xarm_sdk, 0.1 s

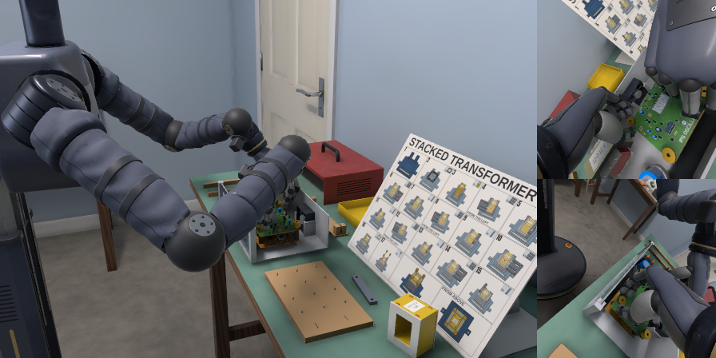R 459 -101 894, 0 0 -100, -34 94 0, 20, tips 15 29 124, 24 65 125, 6 64 125, -10 41 66, -22 39 59. L 533 15 895, -1 -1 -100, -92 39 0, 20, tips 15 -29 125, 24 -64 126, 6 -64 125, -10 -39 64, -21 -39 59. Base. Camera 244 -1077 1397, 22 90 -37, 97 -24 -2
right.set_servo_cartesian([459.1, -101.1, 894.3, -179.8, 0.2, -160.3])
right.set_gripper_position(181)
right.move_thumb(15.0, 28.9, 124.4)
right.move_index(24.0, 64.7, 125.2)
right.move_middle(6.0, 63.9, 125.1)
right.move_ring(-9.7, 40.5, 65.7)
right.move_little(-21.6, 39.1, 59.3)
left.set_servo_cartesian([533.2, 15.3, 894.6, 179.8, -0.5, -113.0])
left.set_gripper_position(181)
left.move_thumb(15.3, -29.0, 124.5)
left.move_index(23.6, -64.5, 125.5)
left.move_middle(6.5, -64.4, 125.0)
left.move_ring(-9.9, -39.3, 64.4)
left.move_little(-21.5, -38.9, 59.2)
base.move(0.0, 0.0, 0.0)

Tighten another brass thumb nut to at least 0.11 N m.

right.set_servo_cartesian([459.3, -101.2, 892.1, -179.8, 0.2, -151.8])
right.set_gripper_position(182)
right.move_thumb(15.5, 29.1, 123.8)
right.move_index(24.2, 64.9, 125.0)
right.move_middle(6.1, 63.9, 125.1)
right.move_ring(-9.7, 40.6, 65.0)
right.move_little(-21.7, 39.0, 59.3)
left.set_servo_cartesian([533.4, 15.3, 892.5, 179.6, -0.1, -102.0])
left.set_gripper_position(185)
left.move_thumb(15.9, -29.1, 124.6)
left.move_index(23.6, -64.4, 125.6)
left.move_middle(6.5, -64.3, 125.0)
left.move_ring(-9.9, -39.4, 64.7)
left.move_little(-20.8, -39.3, 59.5)
